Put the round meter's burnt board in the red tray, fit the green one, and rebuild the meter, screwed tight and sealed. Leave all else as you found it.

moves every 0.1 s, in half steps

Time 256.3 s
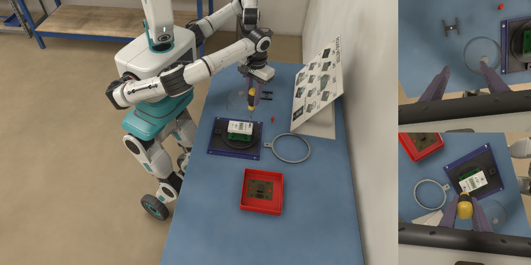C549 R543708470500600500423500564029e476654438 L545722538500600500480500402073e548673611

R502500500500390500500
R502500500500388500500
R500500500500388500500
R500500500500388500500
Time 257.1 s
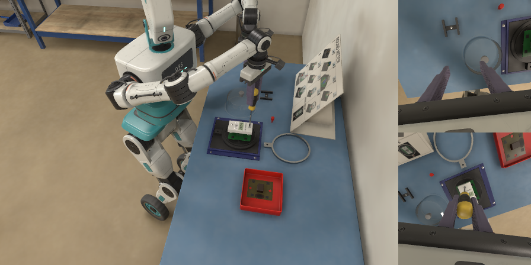C549 R544709471500600500435500424029e479660437 L545722538500600500480500402073e548673611

hold
R500506500502500500500
hold
R500506500500500500500
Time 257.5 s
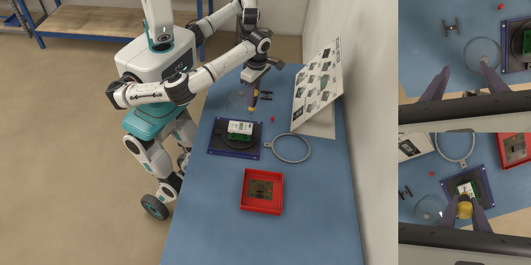C549 R544709470500600500436500423029e479660436 L545722538500600500480500402073e548673611

hold
R500506500500508500500
R502506500500542500500
R502506500500578500500
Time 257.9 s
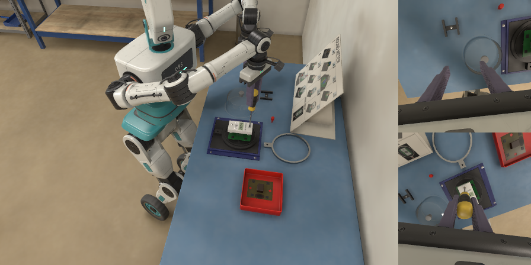C549 R543709471500600500426500433029e479660436 L545722538500600500480500402073e548673611

R500506500502594500500
R500506500502598500500
R500506500502600500500
R500506500500600500500e492484502
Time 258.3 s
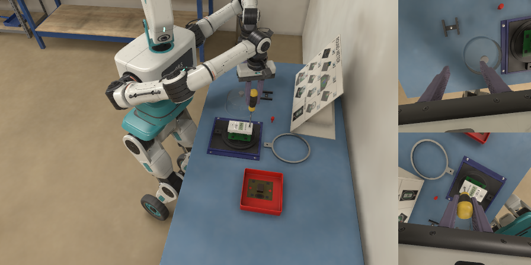C549 R543709470500600500400500499029e478658437 L545722538500600500480500402073e548673611

R500506500500598500500
R500506502500598500500
R500506502500598500500
R500506502502598500500
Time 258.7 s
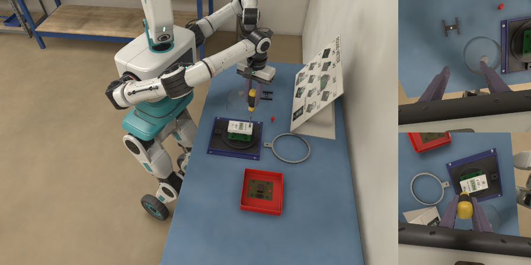C549 R543710470500600499425500566029e477654438 L545722538500600500480500402073e548673611

R500506500502598500500
R500506502500600500500e488484506
R500506502500600500500
R500506502500598500500
